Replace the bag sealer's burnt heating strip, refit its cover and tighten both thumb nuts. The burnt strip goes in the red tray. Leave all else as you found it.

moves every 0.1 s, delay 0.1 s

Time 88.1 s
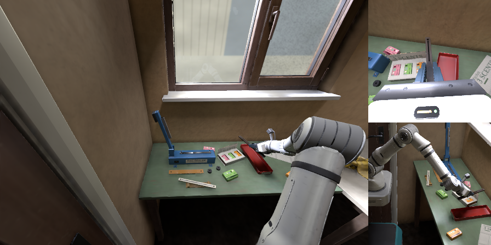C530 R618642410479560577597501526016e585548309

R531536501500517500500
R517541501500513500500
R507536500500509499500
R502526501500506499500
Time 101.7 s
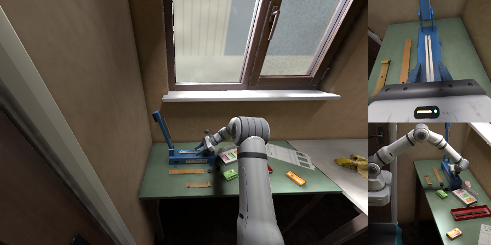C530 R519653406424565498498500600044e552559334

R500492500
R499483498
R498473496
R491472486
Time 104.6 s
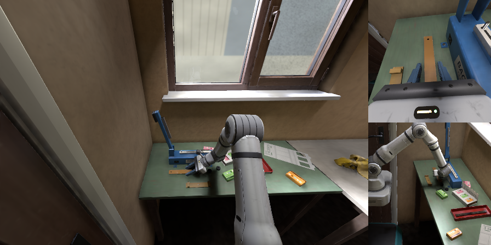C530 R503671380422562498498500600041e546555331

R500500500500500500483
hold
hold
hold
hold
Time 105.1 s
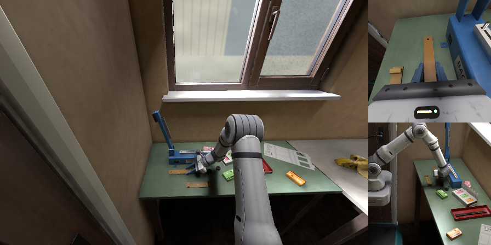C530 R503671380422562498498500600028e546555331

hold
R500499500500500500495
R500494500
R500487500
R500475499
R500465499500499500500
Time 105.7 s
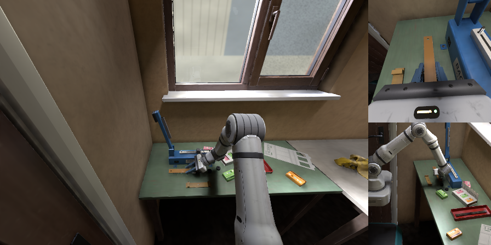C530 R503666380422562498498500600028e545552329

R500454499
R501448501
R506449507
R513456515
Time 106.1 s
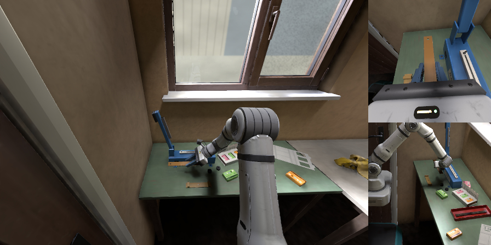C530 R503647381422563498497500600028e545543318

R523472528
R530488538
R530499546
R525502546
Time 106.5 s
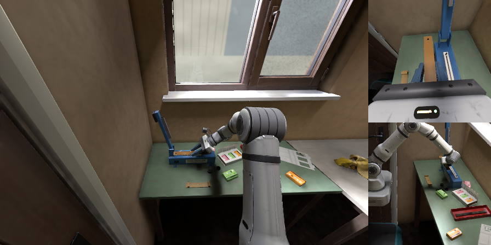C530 R515639398422562497497501600028e550547322

R516509536
R510517524
R504520512
R501515504
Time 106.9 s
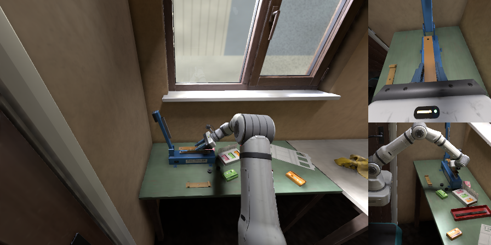C530 R519646406422562498497500600028e553556331

R500508500
hold
hold
hold
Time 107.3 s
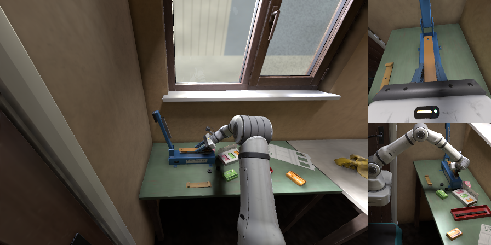C530 R519647406422562498497500600028e553557332

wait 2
R499500499
R499502499500501500500
R499503500
R500504500
R500505500
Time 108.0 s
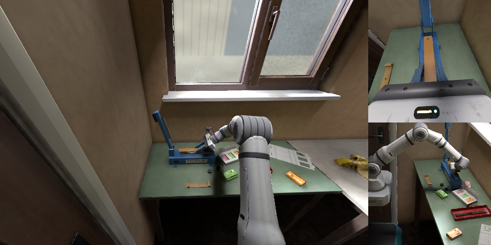C530 R518648406422562498498500600028e553557332

R500505499
R500505500
R500505500
R500505500
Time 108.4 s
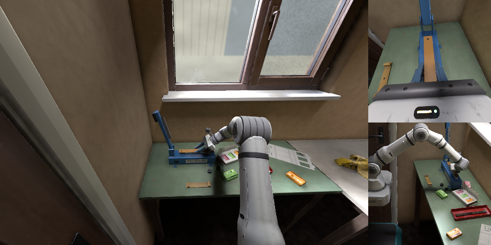C530 R518650406422562499498500600028e553558333

R500504499
R500503499
hold
hold
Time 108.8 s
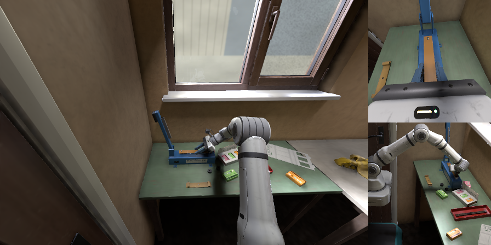C530 R518652406422562499498500600028e553559334

R500500500500500500514
hold
hold
hold
R500500500
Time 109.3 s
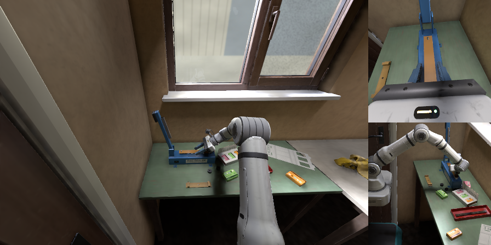C530 R518652406422562499498500600042e553559333

hold
R500499500
R500494500
R500486499
R501475499501499499500
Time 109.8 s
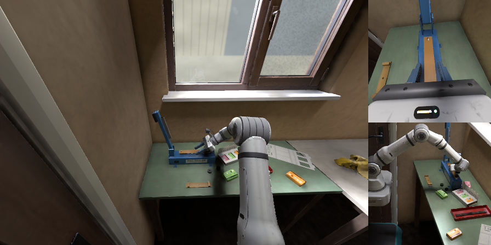C530 R519648406422562498498500600042e553558333

R503468498504497498500
R511473494514489494500
R520484488523480491500
R525494485528473488500
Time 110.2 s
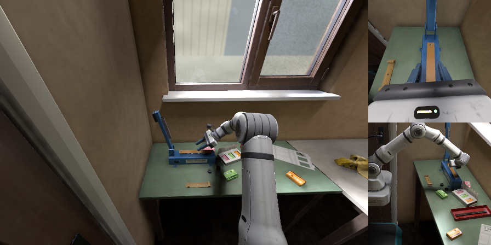C530 R524639403428569499478479595042e553550326

R526500485528470487500
R526503485527469487500
R527503485526468487500
R527502485524467487500
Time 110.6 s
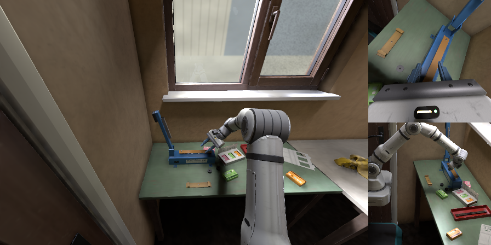C530 R533640398441581499441458569042e553545320

R527501485522466486500
R527502485520465486500
R526503485519463486500
R524506486517462487500
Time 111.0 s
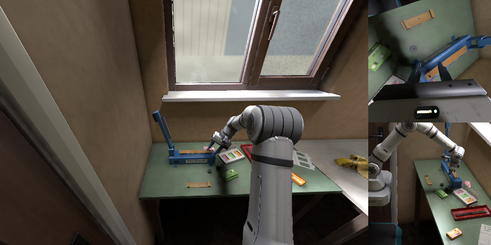C530 R544641392458591499411459519042e553540314

R523509488515462487500
R520514490513462487500
R517518492512461486500
R513525494510460486500
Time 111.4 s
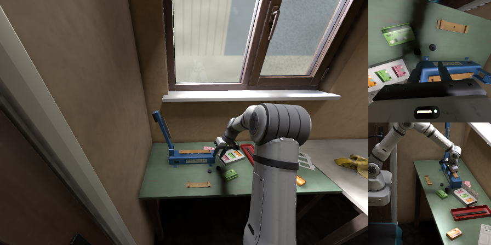C530 R552646387476597500410477463042e552538311

R509531497508460486500
R506535498505461487500
R504534500504464488500
R502527500502473490500
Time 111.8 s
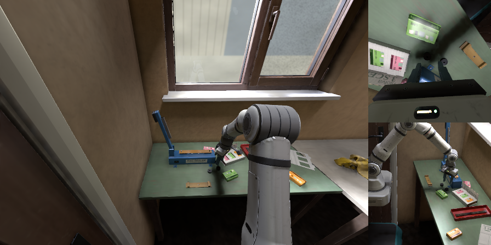C530 R555659386494600500441496419042e549541315

R501518500501482493500
R501508500500491497500
hold
hold
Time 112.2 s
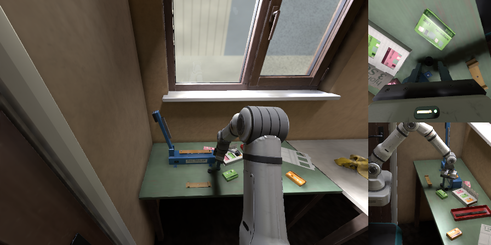C530 R556664387500600500455500411042e548543318

R500500499
hold
R500502500500502500496
R500506500500503500500
R500511500500506500500
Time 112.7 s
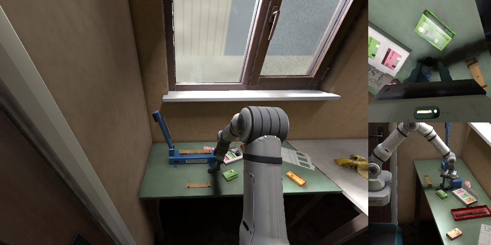C530 R556665387500600500453500412038e548543318

R500515500500508500500
R501515501500508500500
R501513500500507500500
R500508500501505500500
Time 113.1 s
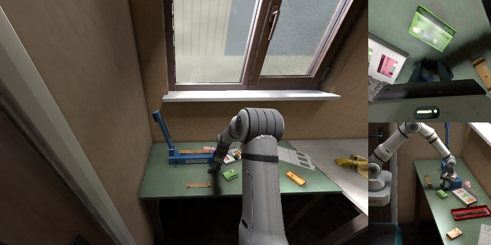C530 R556671387500600500444500417038e548546321

hold
R500500500
hold
hold
R500500500500500500485
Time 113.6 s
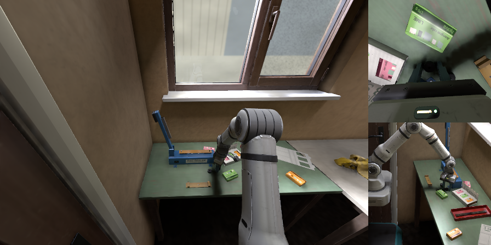C530 R556672387500600501443500418038e549546322

hold
hold
hold
R500498500
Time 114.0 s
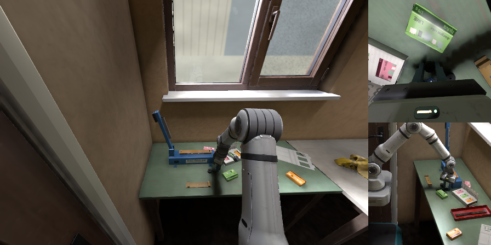C530 R556672387500600501443500418027e549546322

R500493500500497500500
R500485500500492500500
R500472500500484500500
R499459500500477500500
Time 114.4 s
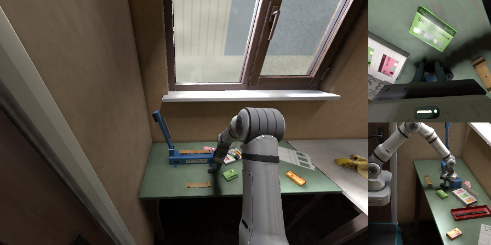C530 R556664387500600501456501410026e548543319

R499449501499470500500
R497448503499464500500
R494458510500457500500
R490470516500453500500
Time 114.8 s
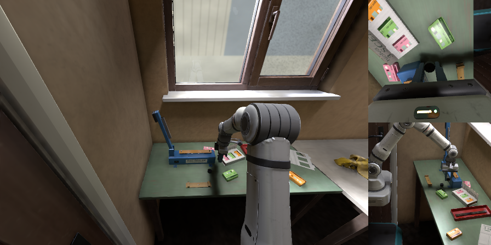C530 R555647389500600500499500400026e547537311

R486484522499451500500
R484492524499450500500
R484498525500450501500
R484499526500450501500
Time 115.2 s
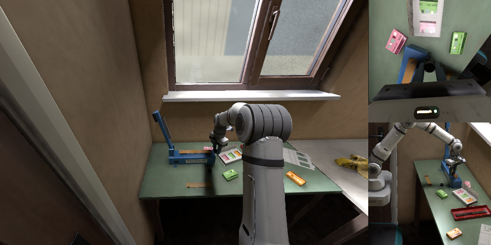C530 R549642398500600499563499422026e544540315

R485502525500452501500
R486506523500457501500
R490510515501471501500
R495512508501485500500
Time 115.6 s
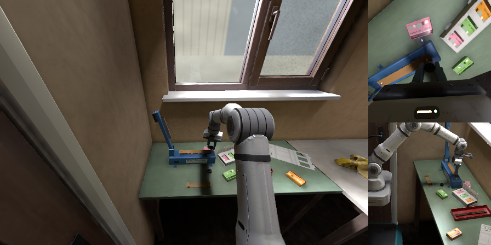C530 R543644407500600499595500469026e542546322

R499509502
R500504500500499500500
hold
hold
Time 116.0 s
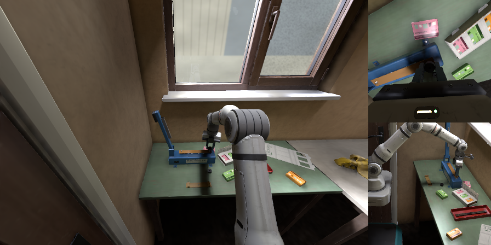C530 R543647407500600500596500473026e542547324

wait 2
R501502500
R501504500
R500506499
R500505499
R500505500
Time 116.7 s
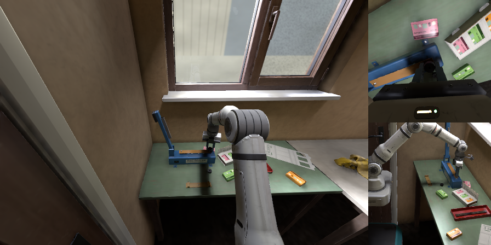C530 R543649407500600500596500473026e542548324

hold
R500502500
hold
hold
R500501500500514500500
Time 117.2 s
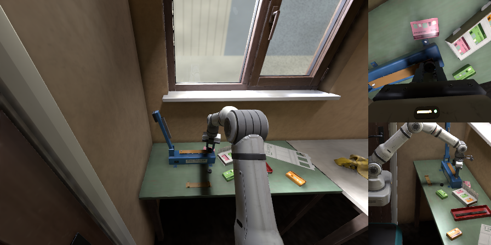C530 R543649407500600500596500473026e542548325

R500501499500530500500
R500501499500545499500
R500501499500553499500
R500501499500558499500
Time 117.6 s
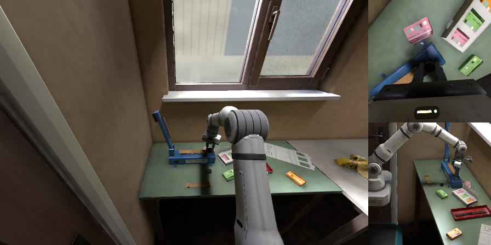C530 R543649407500600500569500427026e542548324

R500501499500559499500
R500501500500559499500
R500501500500559499500
R500501500499559499500
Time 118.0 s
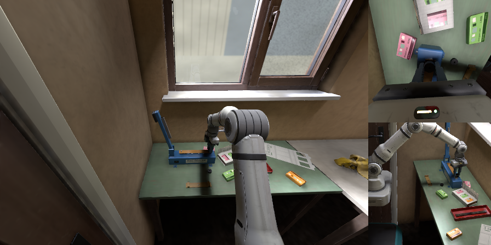C530 R543649407499600500495500400026e542548324

R500501500499558499500
R500501500499558499500
R500501500499559499500
R500501500499559499500
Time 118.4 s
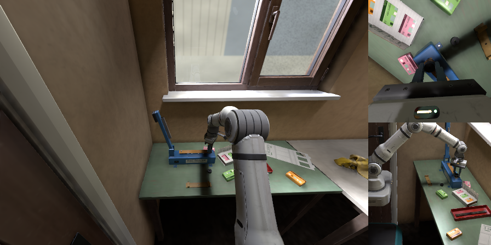C530 R543649407499600501431500427026e542547324

R500501500499558499500
R500501500499558499500
R500501500499559499500
R500501500499559499500
